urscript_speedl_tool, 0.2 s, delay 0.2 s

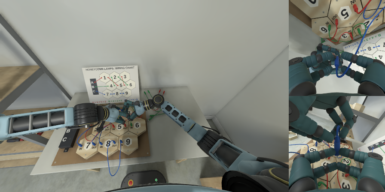R -128 487 305, -95 27 -16, -25 -30 92, 5, tips 19 -10 108, 19 11 108, -19 5 107, -19 -5 107. L -129 462 286, 31 80 51, -84 -2 54, 17, tips 19 16 109, 19 -17 109, -19 -17 109, -19 17 109. Base. Head -5 48. Camera 671, 0 74 67, 100 0 0

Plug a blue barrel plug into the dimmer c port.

speedl(in_tool([0.000, 0.000, 0.000, 0.00, 0.00, 0.00]), a=5) # right
rq_move(255) # right
set_thumb([0.000, 0.000, 0.000]) # right
set_index([0.000, 0.000, 0.000]) # right
set_middle([0.000, 0.000, 0.000]) # right
set_ring([0.000, 0.000, 0.000]) # right
speedl(in_tool([0.000, 0.000, 0.000, 0.00, 0.00, 0.00]), a=5) # left
rq_move(250) # left
set_thumb([0.000, -0.013, 0.000]) # left
set_index([0.000, 0.013, 0.000]) # left
set_middle([0.000, 0.013, 0.000]) # left
set_ring([0.000, -0.013, 0.000]) # left
set_base([0.000, 0.000, 0.00])
set_head([0.00, 0.00])
